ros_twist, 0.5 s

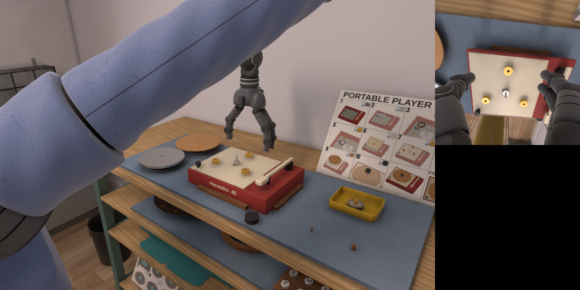R 801 -122 134, -1 1 -100, 3 -100 -1, 133, tips 0 -78 177, 15 77 178, -15 77 178. Base. Camera 29 -657 506, 69 61 -39, 65 -76 -3

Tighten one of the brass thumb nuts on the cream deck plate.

twist: {linear: {x: 0.000, y: 0.002, z: -0.002}, angular: {x: 0.00, y: -0.01, z: 0.31}}
gripper: {position: 0.101}
thumb: {thumb_x: 0.000, thumb_y: 0.021, thumb_z: 0.001}
index: {index_x: 0.000, index_y: -0.037, index_z: 0.001}
middle: {middle_x: 0.000, middle_y: -0.039, middle_z: 0.001}
cmd_vel: {linear: {x: 0.000, y: 0.000}, angular: {z: 0.000}}
